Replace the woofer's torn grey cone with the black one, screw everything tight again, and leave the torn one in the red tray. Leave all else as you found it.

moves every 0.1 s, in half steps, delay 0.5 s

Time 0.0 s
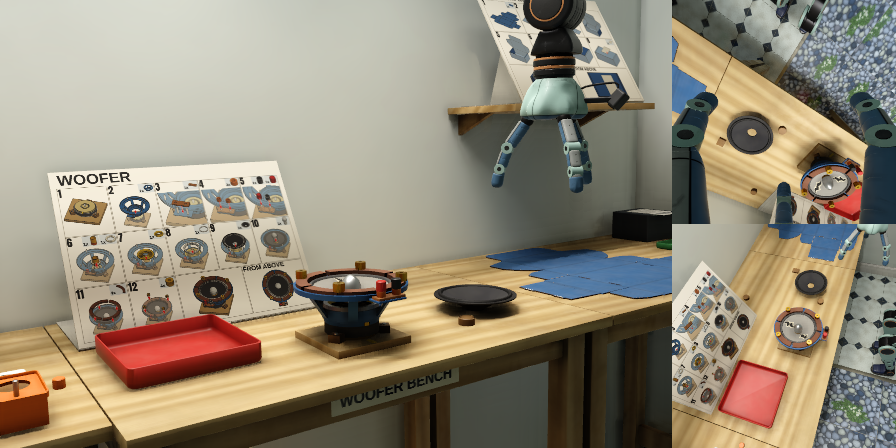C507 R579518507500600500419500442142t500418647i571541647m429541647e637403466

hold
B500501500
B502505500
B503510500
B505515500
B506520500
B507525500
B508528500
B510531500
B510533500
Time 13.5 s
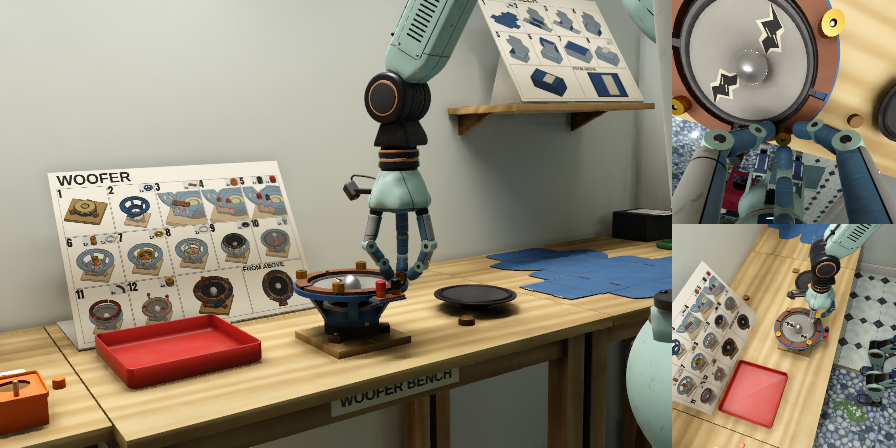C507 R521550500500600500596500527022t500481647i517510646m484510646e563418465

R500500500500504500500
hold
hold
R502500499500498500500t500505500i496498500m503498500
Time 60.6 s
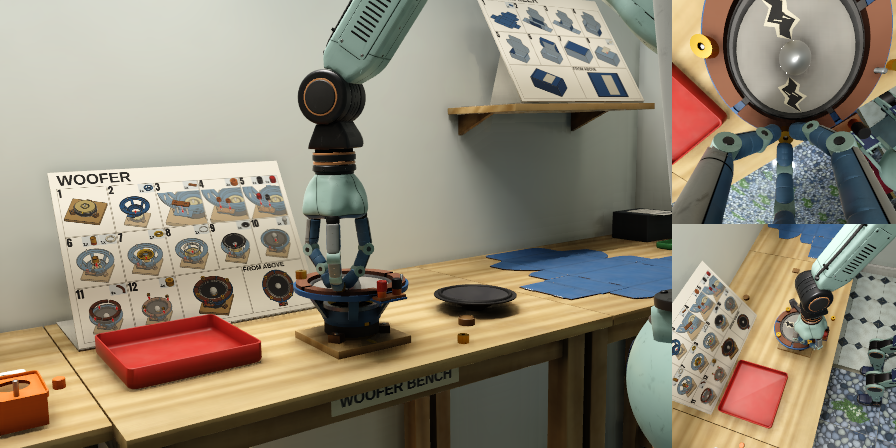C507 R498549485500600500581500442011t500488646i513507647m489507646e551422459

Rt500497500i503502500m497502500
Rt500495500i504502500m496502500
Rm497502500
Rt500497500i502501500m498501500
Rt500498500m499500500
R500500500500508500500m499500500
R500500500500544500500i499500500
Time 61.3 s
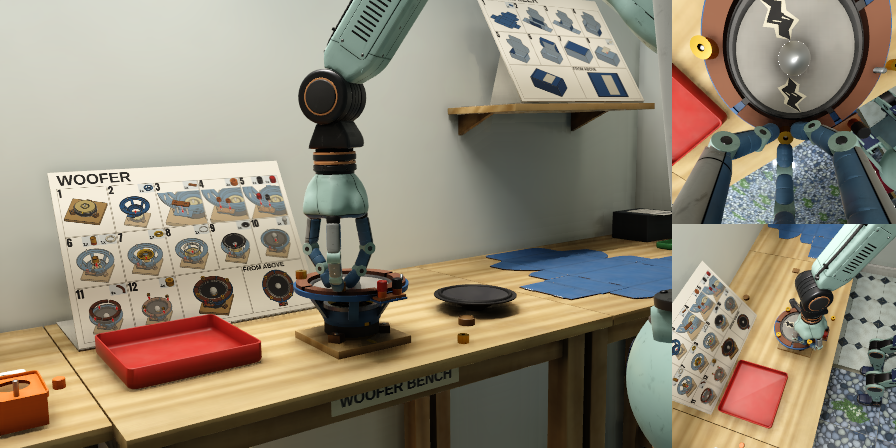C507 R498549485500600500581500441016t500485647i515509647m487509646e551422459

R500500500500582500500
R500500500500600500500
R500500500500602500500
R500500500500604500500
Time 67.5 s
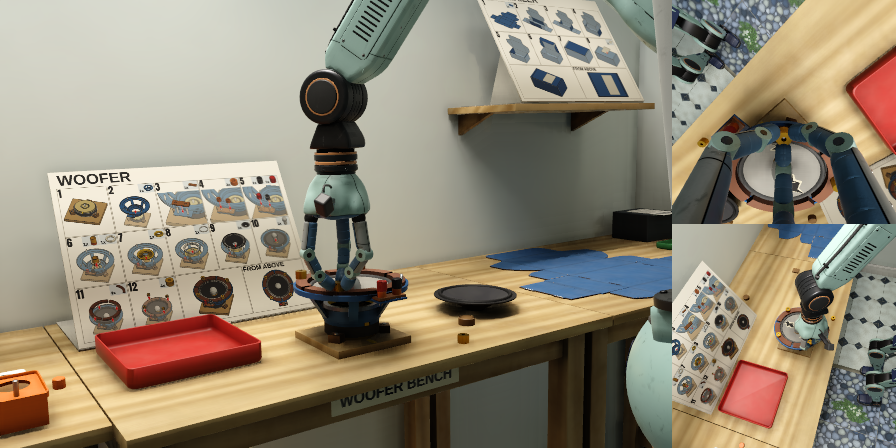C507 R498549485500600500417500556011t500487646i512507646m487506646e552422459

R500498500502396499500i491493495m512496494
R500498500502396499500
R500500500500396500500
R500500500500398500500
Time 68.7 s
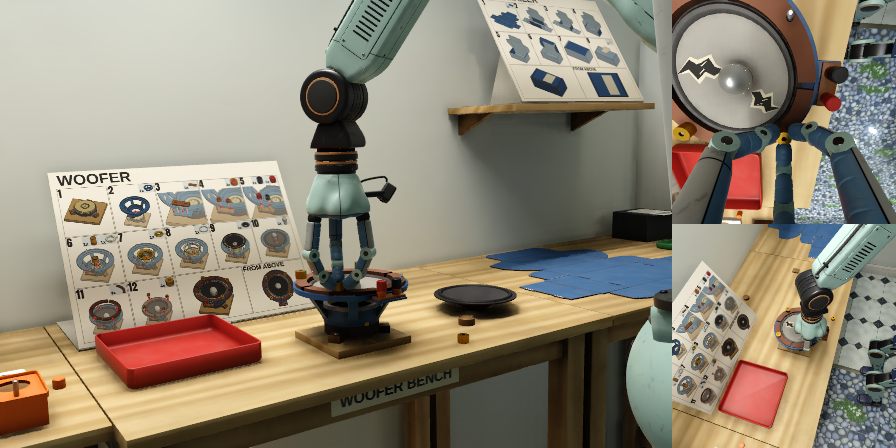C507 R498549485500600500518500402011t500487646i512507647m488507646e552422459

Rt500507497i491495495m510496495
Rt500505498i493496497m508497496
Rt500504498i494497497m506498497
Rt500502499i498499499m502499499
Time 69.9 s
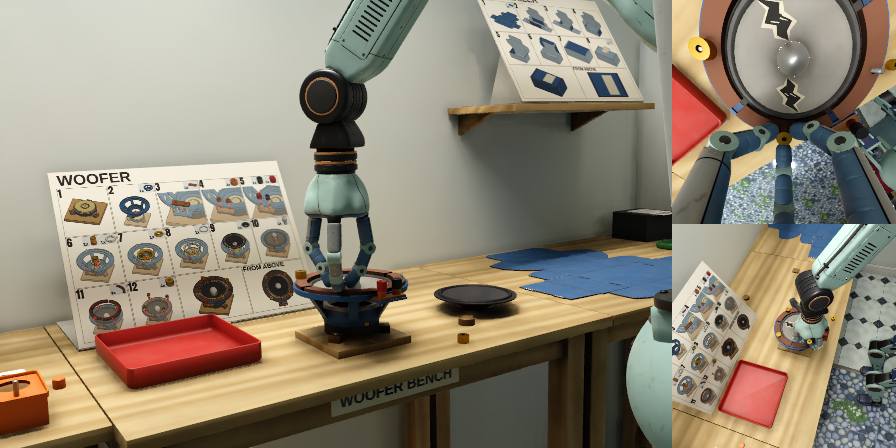C507 R498549485500600500581500441016t500484646i514508647m486508646e552422459

R500500500500584500500t500499500
R500500500500600500500m499500500
R500500500500602500500
R500500500500604500500
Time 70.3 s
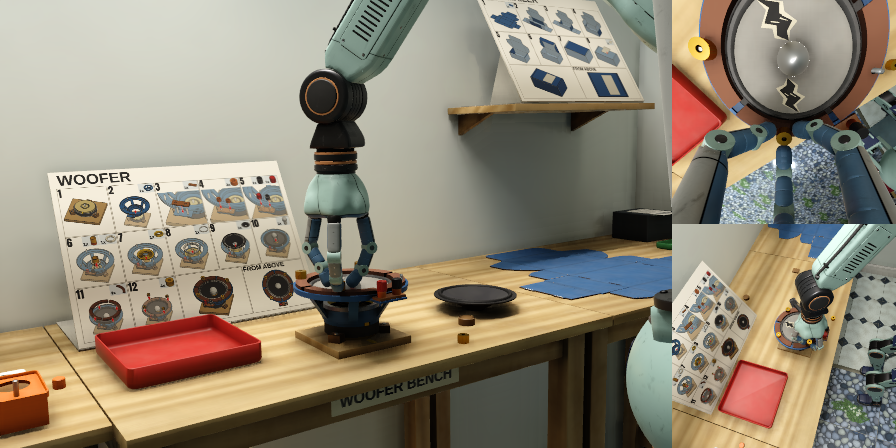C507 R498549485500600500581500441021t500482646i517510647m484509646e552422459

R500500500500602500500
R500500500500604500500
R500500500500604500500
R500500500500604500500
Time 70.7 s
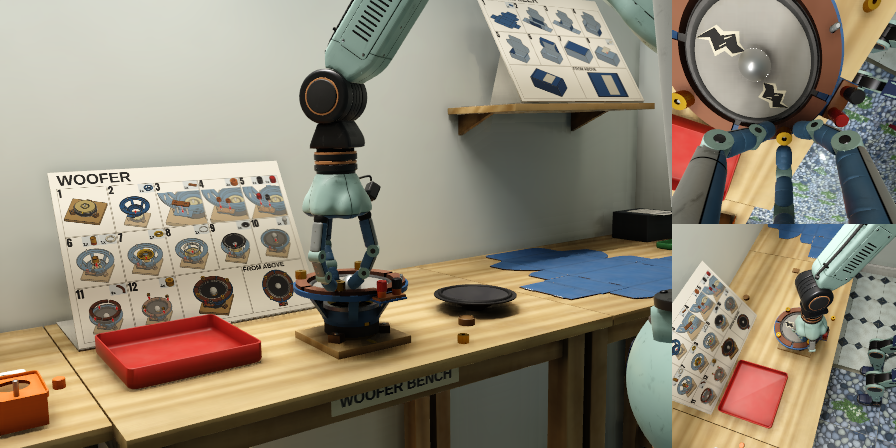C507 R498549485500600500532500405022t500481646i517510647m484509646e552422459

R500500500501604502500
R500500500501602502500
R500498500498604501500
R500500500498604501500
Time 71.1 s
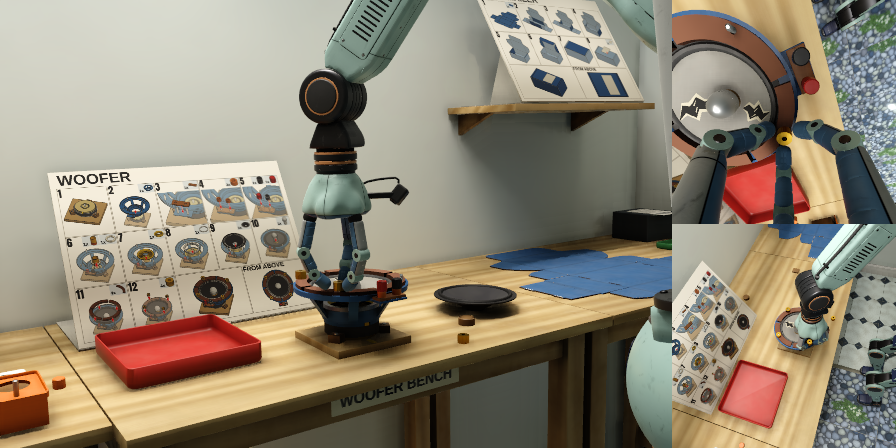C507 R498549485500600500456500410023t500481646i517510647m483509646e552422459

R500500500500604500500
R500500500500602500500
R500500500500604500500
R500500500500604500500
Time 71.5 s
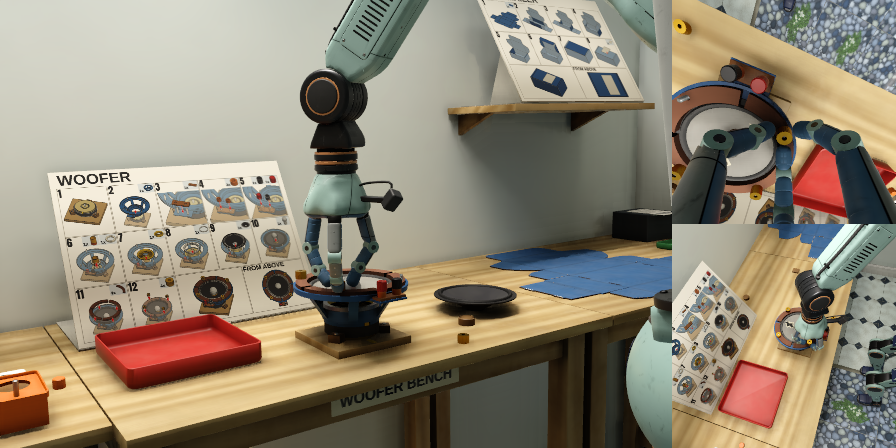C507 R498549485500600500405500468023t500481646i517510647m483509646e552422459

R500500500500604500500
R500500500499604503500
R500500500499602503500
R500500500500602500500
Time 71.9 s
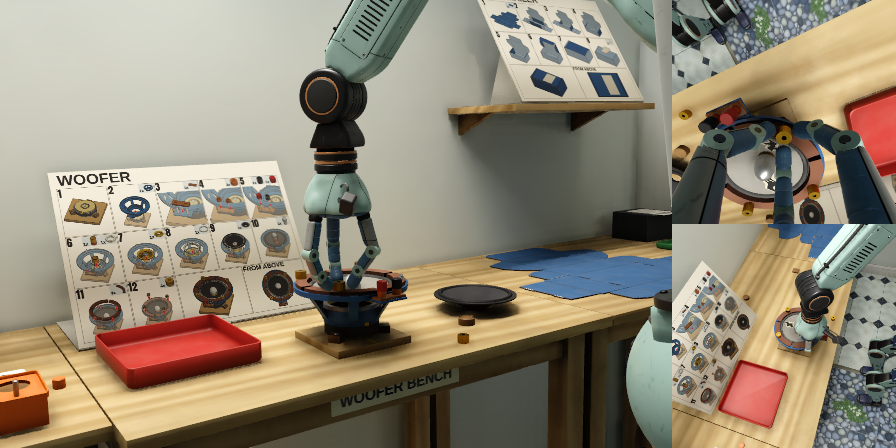C507 R498549485500600500410500545023t500481646i517510647m483509646e552422459

R500500500500602500500
R500500500500602500500
R500500500500604500500
R500500500500602500500
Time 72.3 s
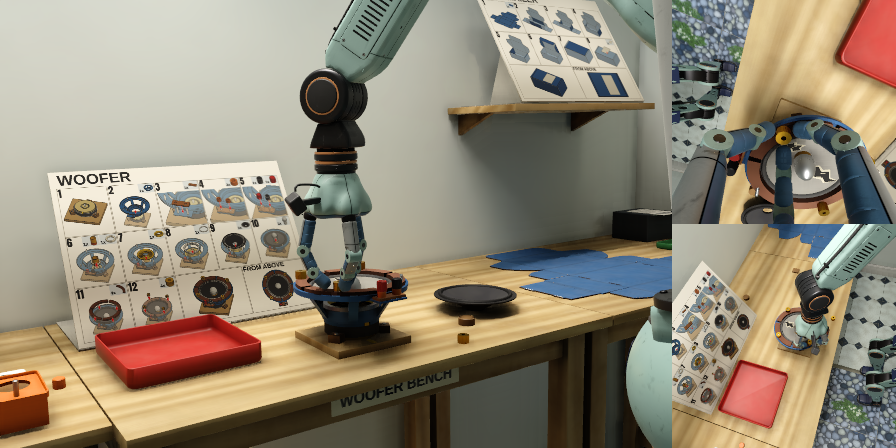C507 R498549485500600500469500595023t500481646i517510647m483509646e552422459

R500500500500602500500
R500500500500604500500
R500500500501604502500
R500500500501602502500
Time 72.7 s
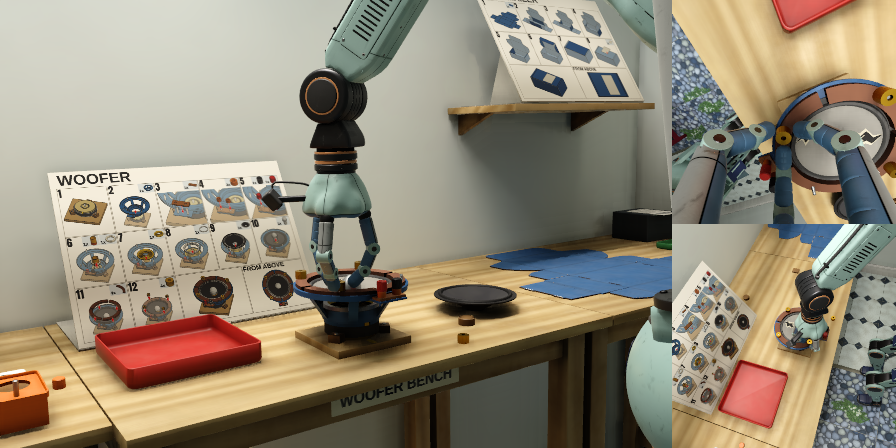C507 R498549485500600500545500589023t500481646i517510647m483509646e552422459

R500500500500598500500
R500500500500562500500
hold
R500500500500502500500
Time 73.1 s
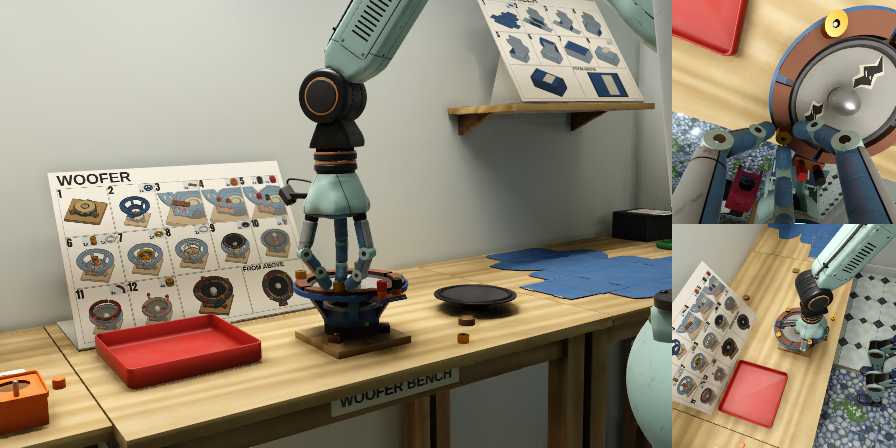C507 R498549485500600500595500532023t500481646i517510647m483509646e552422459

hold
Rt500505500i495497499m504498500
hold
Ri495497500m504498500
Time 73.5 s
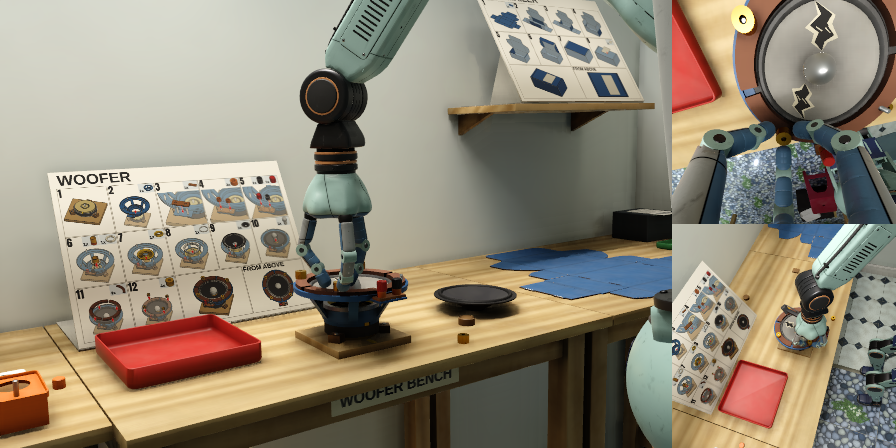C507 R498549485500600500597500476023t500481646i517510647m483509646e552422459

Rt500505500i496498500m504498500
R500500500500492500500t500499500i499499500m500501500
R500500500500456500500t500503499i496498498m505498498
R500500500500418500500t500506496i492495495m509495495
R500500500500400500500t500509495i490493493m512493493
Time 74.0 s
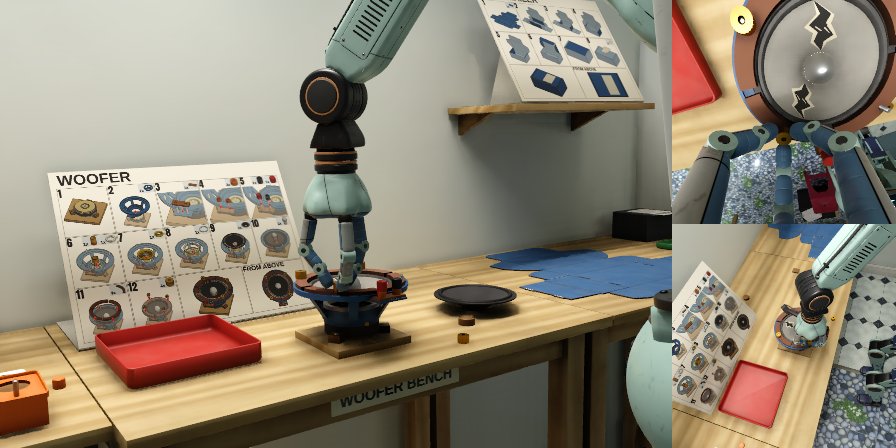C507 R498549485500600500597500476015t500485647i513508646m486508647e552422459

R499500498500396500500m511494494
R499500498500396500500i492493495
R500498500500396500500t500508497m510495495
R500498500500398500500i492492495
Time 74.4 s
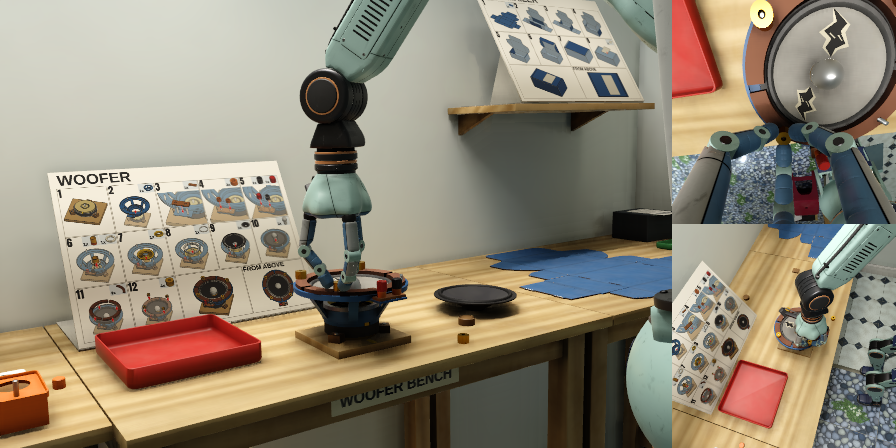C507 R498549485500600500600500499013t500485647i512508647m486508647e552422459

R500498500500396500500
R500498500500398500500
R500498500502396499500
R500500500502398499500
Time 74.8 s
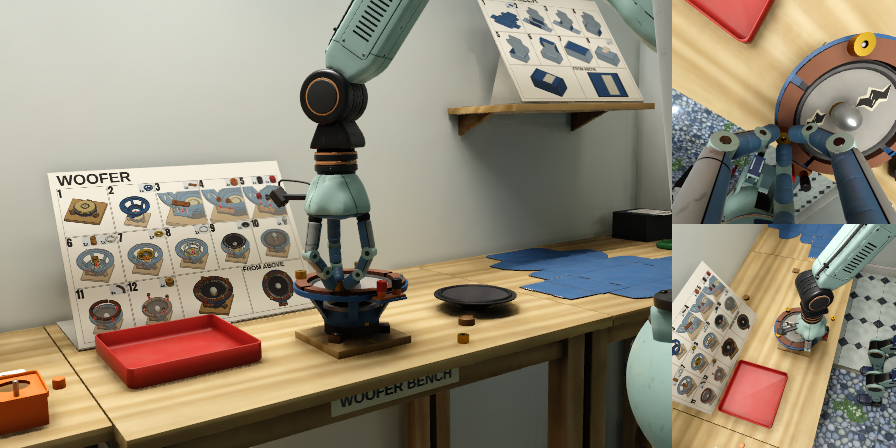C507 R498549485500600500572500569011t500486646i511508646m488507646e552422459

R500500500500396500500
R500500500499396498500
R500498500499396498500
R500498500500398500500
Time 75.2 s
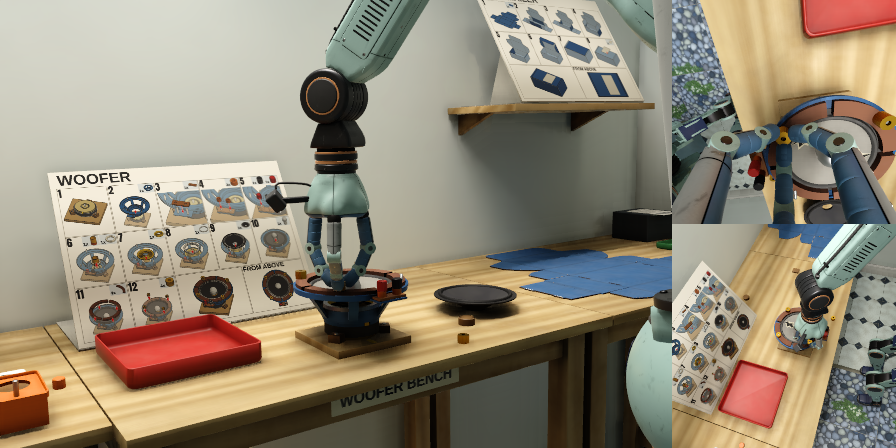C507 R498549485500600500502500600011t500486646i511507646m488507646e552422459

R500500500500398500500
R500500500500396500500
R500500500500396500500
R500498500500398500500
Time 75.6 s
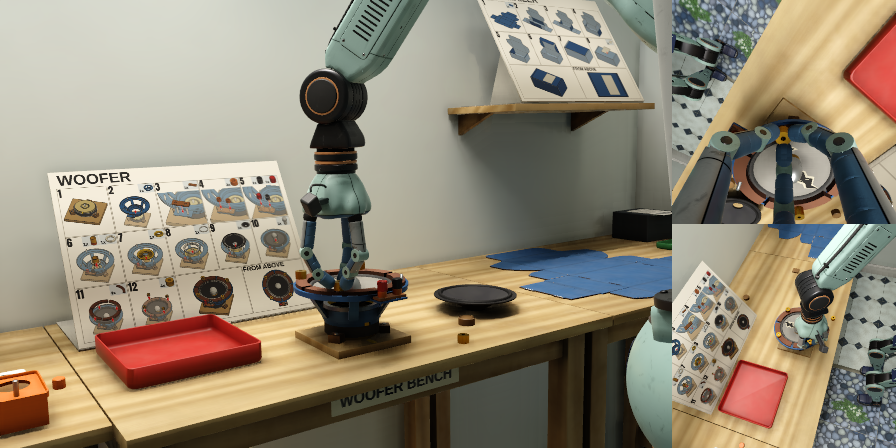C507 R498549485500600500430500571011t500486646i511507646m488507646e552422459

R500498500502396499500t500508496i492492495m508494495
R500500500502396499500
R500500500500398500500
R500500500500396500500
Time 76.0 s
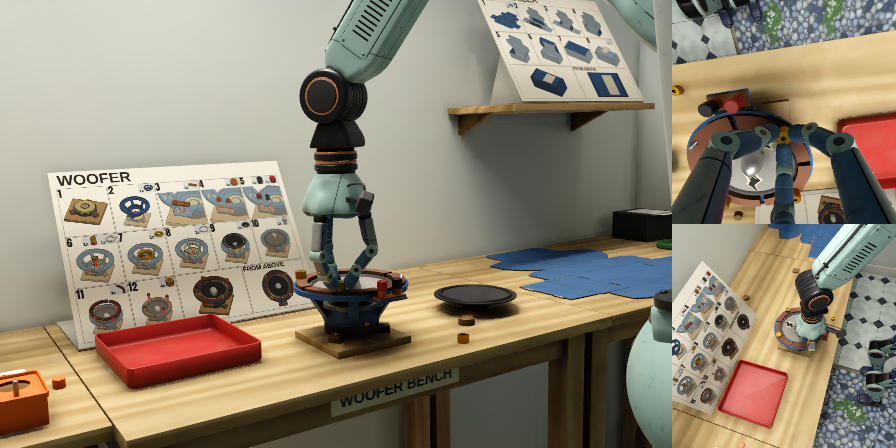C507 R498549485500600500400500501011t500486646i511507646m488507646e552422459

R501498502500396500500
R500498500500398500500
R500500500500398500500
R500500500500396500500
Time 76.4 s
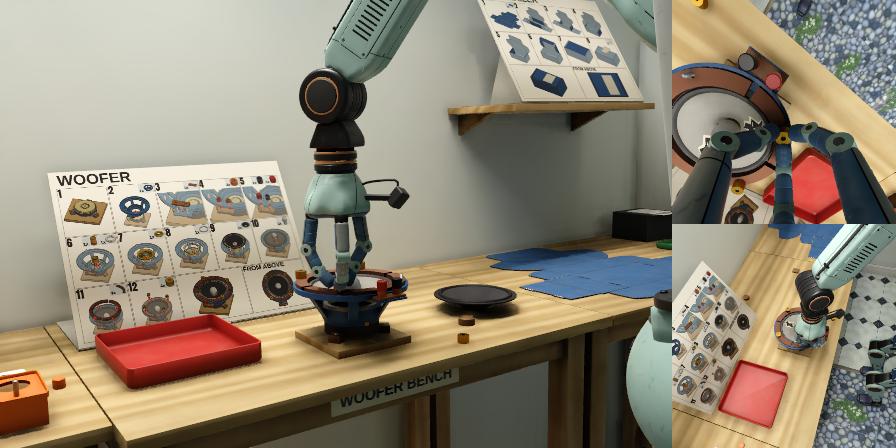C507 R498549485500600500429500430011t500486646i511507646m488507646e552422459

R500500500500396500500
R500498500500398500500
R500498500502404499500i493491495
R500500500500440500500
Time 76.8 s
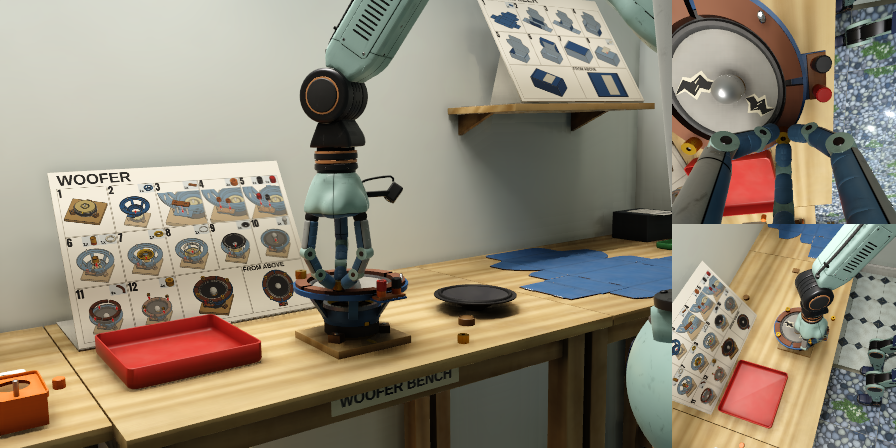C507 R498549485500600500498500400011t500486646i511507646m488506646e552421459

hold
R500498500500498500500t500507497i494493496m506496497
Rt500506497i495494497m505497498
Rt500505498i496495498m504498499
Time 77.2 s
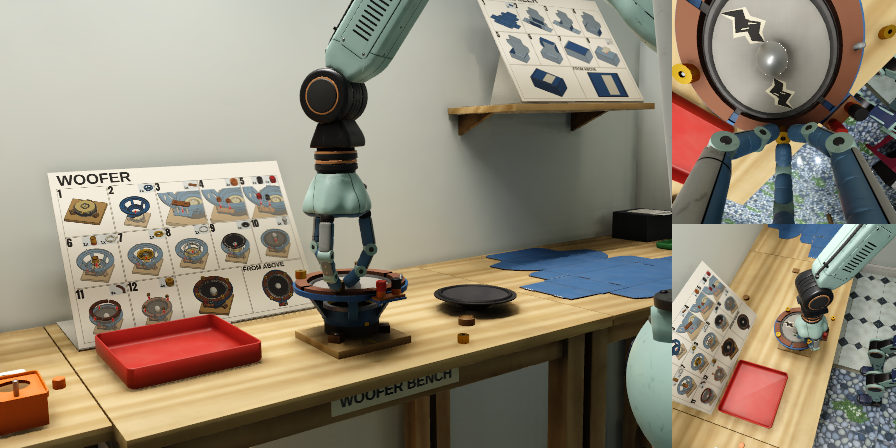C507 R498549485500600500569500428011t500486646i511507646m488506646e552422459

Rt500502499i499498499m501499499
Rt500499500i501500500m499500500
R500500500t500497500i503501500m497501500
Rt500497500i503502500m497502500
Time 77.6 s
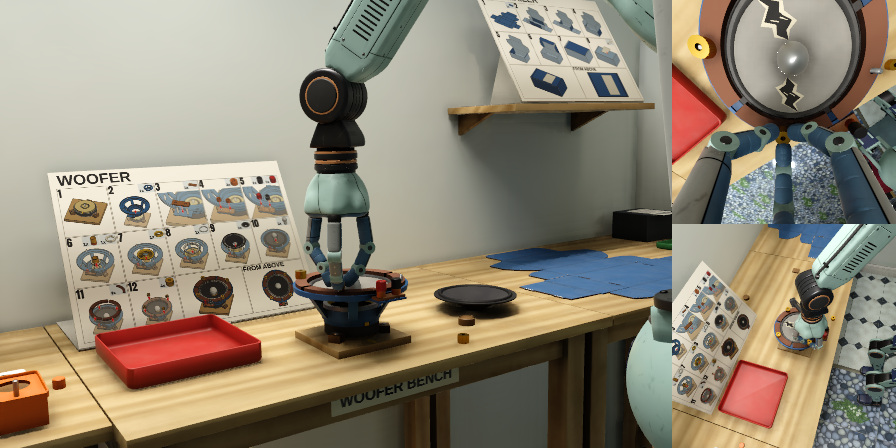C507 R498549485500600500581500441012t500486646i512506646m487507646e552422459

Rm498501499
Rt500498500i502501500m499501500
Ri502501500m499501500
R500500500500508500500
R500500500500544500500i501501500
R500500500500584500500
R500500500500604500500
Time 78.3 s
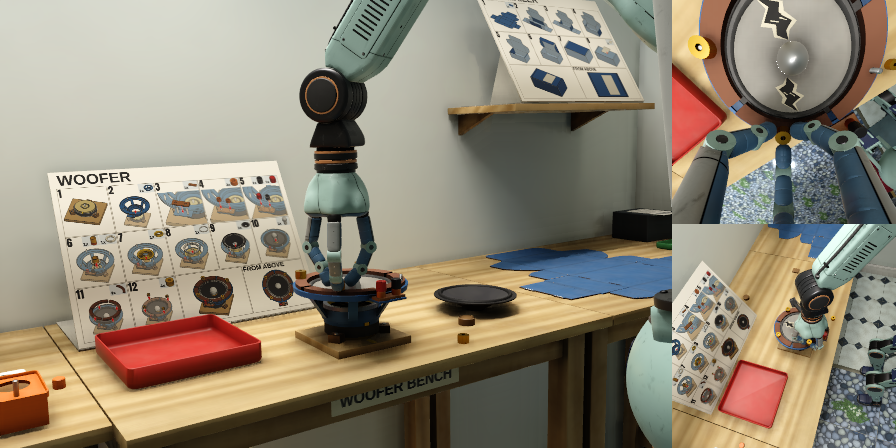C507 R498549485500600500581500441019t500482647i515508646m484508646e552422459

R500500500500606500500
R500500500500606500500
R500500500500608500500
R500500500500606500500
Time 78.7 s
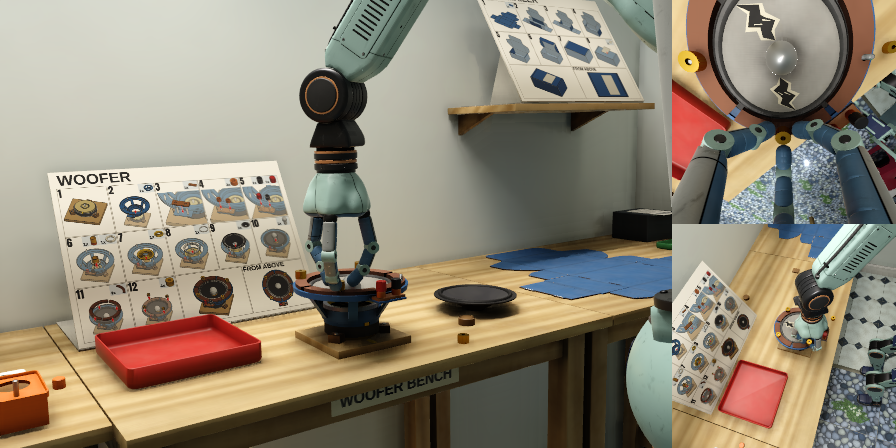C507 R498549485500600500565500424022t500481647i516509646m484509646e552422459

R500500500500606500500
R500500500500608500500
R500500500500606500500
R500500500500606500500
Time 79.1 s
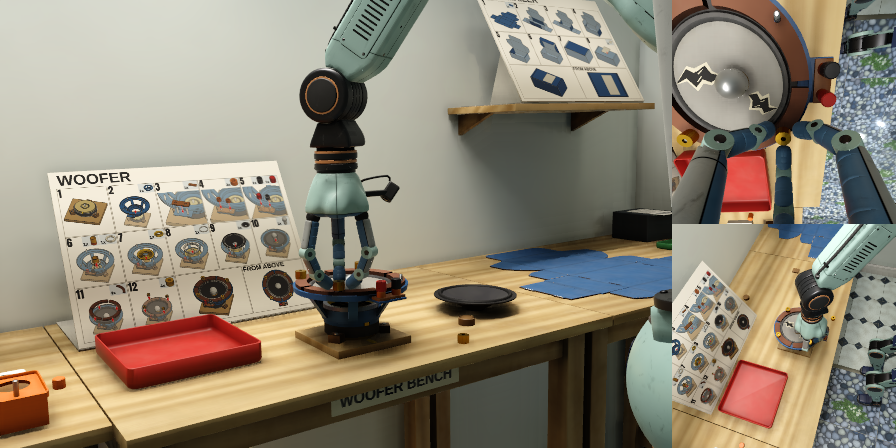C507 R498549485500600500489500401022t500481647i517510646m484509646e552422459

R500500500500606500500
R500500500501608502500
R500500500501608502500
R500500500498608501500
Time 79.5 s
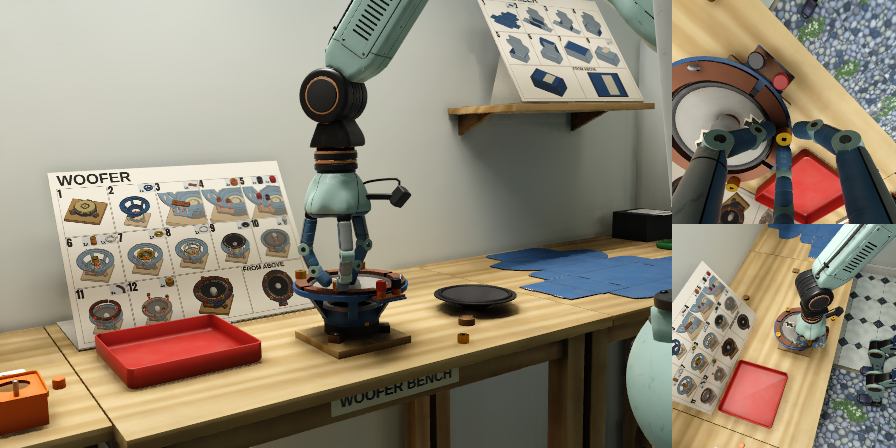C507 R498549485500600500420500440022t500481647i517510646m484509646e552422459

R500500500498606501500
R500500500500606500500
R500500500500608500500
R500500500500608500500
